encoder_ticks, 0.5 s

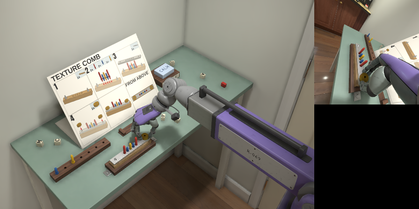R joints 14 86 93 34 -69 -68, 671 -50 60, 0 0 -100, 69 72 0, 22, tips 15 28 122, 24 65 123, 6 66 123, -8 31 78, -18 32 70. Torso joints 664. Base. Camera 115 638 1030, 43 -59 -68, -81 -59 0
2210,3024,93,2434,1261,1274,22,15,28,122,24,65,123,6,66,123,-8,31,78,-18,32,70,664,0,0,2048

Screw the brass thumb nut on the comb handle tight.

2173,3021,54,2295,1419,1603,6,16,40,118,23,57,122,6,61,121,-8,29,71,-16,30,61,664,0,0,2048
